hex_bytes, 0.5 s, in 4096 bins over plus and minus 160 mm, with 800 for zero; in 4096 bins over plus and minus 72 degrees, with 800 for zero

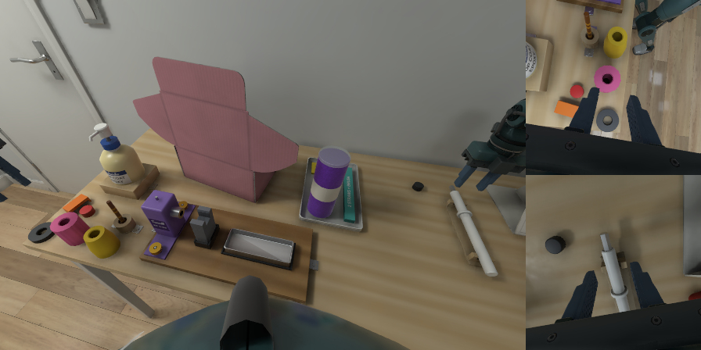R 571 449 425, 0 100 -1, 97 0 -26, 43. L -533 353 321, 46 88 -16, -32 -1 -95, 37. Base. Head -3 44. Camera 535, 0 70 72, 100 0 0

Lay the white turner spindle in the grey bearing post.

67E8038798008008009AC800800800800800800AA3800800800800800
